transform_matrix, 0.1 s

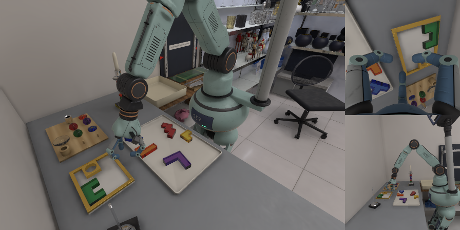R 544 10 87, 32 1 -95, 69 -68 23, 45, tips 0 -30 132, 26 15 132, -26 15 132. Base. Camera 686 435 542, -55 -61 -57, -74 68 -2
matrix: 0.645 0.693 0.321 0.544 0.729 -0.684 0.012 0.010 0.228 0.226 -0.947 0.087; gripper: 0.045; thumb: 0.000 -0.030 0.132; index: 0.026 0.015 0.132; middle: -0.026 0.015 0.132
base: 0.000 0.000 0.000

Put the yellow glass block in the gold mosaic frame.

matrix: 0.645 0.692 0.323 0.482 0.729 -0.685 0.012 0.017 0.230 0.228 -0.946 0.091; index: 0.027 0.015 0.133; middle: -0.027 0.015 0.133
